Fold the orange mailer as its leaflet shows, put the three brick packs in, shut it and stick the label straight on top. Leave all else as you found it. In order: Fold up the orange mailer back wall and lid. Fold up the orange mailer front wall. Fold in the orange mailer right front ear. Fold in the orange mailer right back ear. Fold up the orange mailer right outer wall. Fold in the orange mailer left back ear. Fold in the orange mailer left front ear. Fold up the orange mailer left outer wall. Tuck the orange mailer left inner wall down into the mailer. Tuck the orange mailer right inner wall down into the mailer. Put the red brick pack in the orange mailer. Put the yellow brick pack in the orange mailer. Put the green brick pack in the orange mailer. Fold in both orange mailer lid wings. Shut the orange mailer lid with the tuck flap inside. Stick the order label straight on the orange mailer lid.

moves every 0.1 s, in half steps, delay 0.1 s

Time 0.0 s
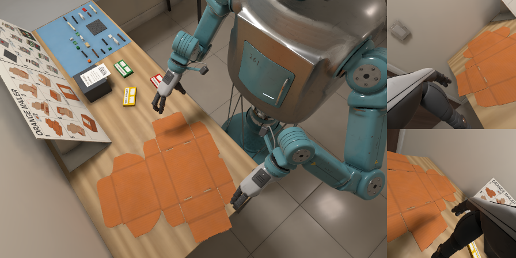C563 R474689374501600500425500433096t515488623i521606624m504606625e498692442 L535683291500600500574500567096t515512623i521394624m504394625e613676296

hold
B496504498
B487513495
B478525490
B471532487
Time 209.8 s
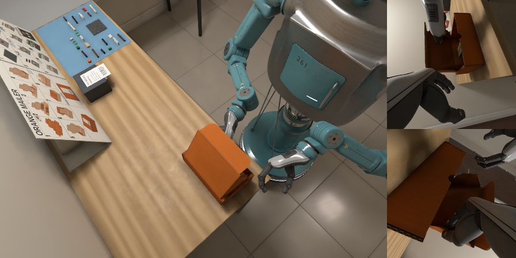C563 R502693334406524477519482403009t516531624i521543623m504568624e538696439 L557692294483564425598516491052t515487624i521420626m504419625e653692309

L491456482524490495500e437488476
L489454482524490493500
L487454482522488493500
L485458482522488493500
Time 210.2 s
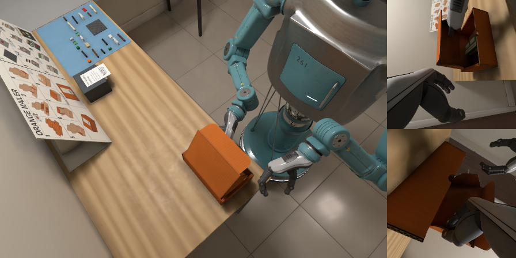C563 R502694334406524477519482403009t516531624i521543623m504568624e538696439 L556682290493578438599511503052t515487624i521420626m504419625e636689304

L484464484522488493500
L472468493522488493500
L456472509522490493500
L435472526522490493500e410458499
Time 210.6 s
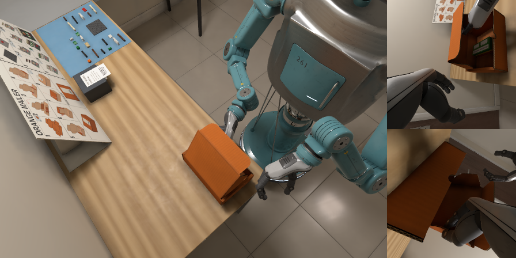C563 R502694334406524477519482403009t516531624i521543623m504568624e538696439 L552676288501587450599505512052t515487624i521420626m504419625e624685303

L421474542522490493500e412440487
L414476551522488495500e416430486
L412480557522488495500e422428494
L418486558522488495500e432434504
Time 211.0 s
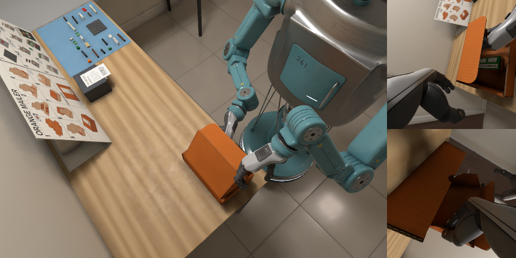C563 R502694334406524477519482403009t516531624i521543623m504568624e538696439 L537671296510593466598497520052t515487624i521420626m504419625e605674301

L430492556524490495500e444442508
L442498552524490495500e454452511
L451504549524490495500e462458511
L459508547524490495500e470466513
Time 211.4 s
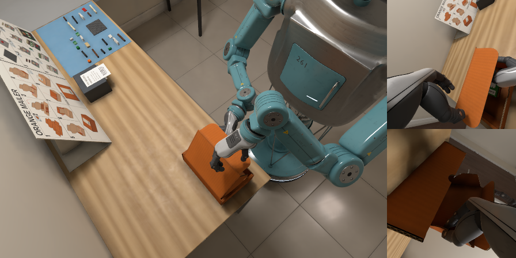C563 R502694334406524477519482403009t516531624i521543623m504568624e539696439 L522668309517597483596488527052t515487624i521420626m504419625e591660303

L465510543522488495500e474470515
L469510535518490497500e480476511
L473510527514494496500e486480508
L479514521512496498500e490482502
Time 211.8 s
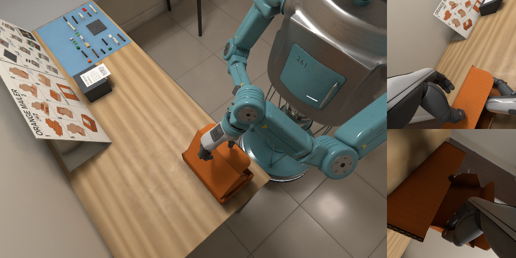C563 R502694334406524477519482403009t516531624i521543623m504568624e538696439 L513671320522597501592479532052t515487624i521420626m504419625e585652306

L483514520508496498500e494484500
Rt505516495i498486493 L488516516506496500500e496490498
L490518512506498500500e498496500
L494514504e500498500
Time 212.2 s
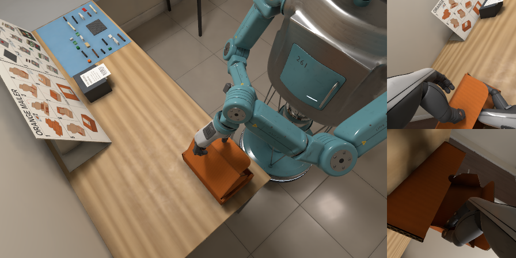C563 R502694334406524477519482403009t516531624i521543623m504568624e538696439 L510673324523597507591476534052t515487624i521420626m504419625e584650306

L498506502502500500500e500498500
hold
Lt501499500
Rt504515496i499489494
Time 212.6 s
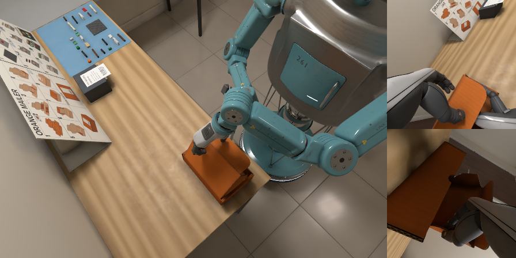C563 R502694334406524477519482403010t516530624i520542623m504568624e539696439 L510675325524597509591475533053t514487624i521420626m504419625e584650306

Rt502507499i500495498
Rt500499500i500499500
Ri500501500m500501500
Rt500499499m500502500 Lt502498500
Rt501499499i500503501m500503500
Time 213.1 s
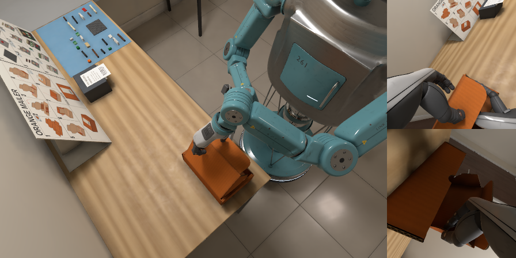C563 R502694334406524477519482403013t515528624i520542623m504568624e539696439 L510675325524597509591475533053t514487624i521420626m504419625e584650306

Rt501498500i500506502m500505500
Rt501493500i500522502m500511501
Rt501486500i500532502m500515501
Rt501486500i500527502
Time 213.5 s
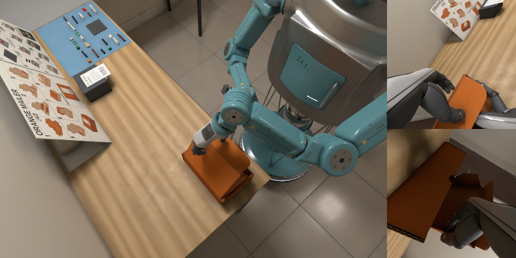C563 R502694334406524477519482403023t515523624i520548625m504574624e539696439 L510675324524597509591475533052t515487624i521420626m504419625e584650306

Rt501489499i501518500m500505500
Ri501508500m500499500
Rt500499500m500497501
Rt499505501m500496500
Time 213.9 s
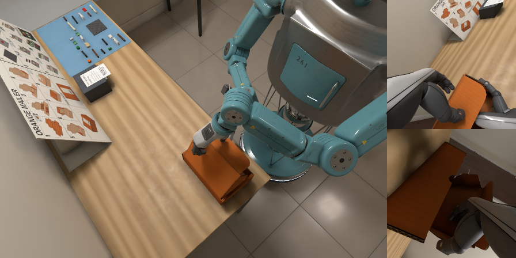C563 R502694334406524477519482403057t516508624i521576625m504585625e539696439 L510675324524597509591475533052t515486624i521420626m504419625e584650306

R500500502t499507501m500496500
R514500514t499507500m500496500
R531500529t500506500m500497500
R551502550
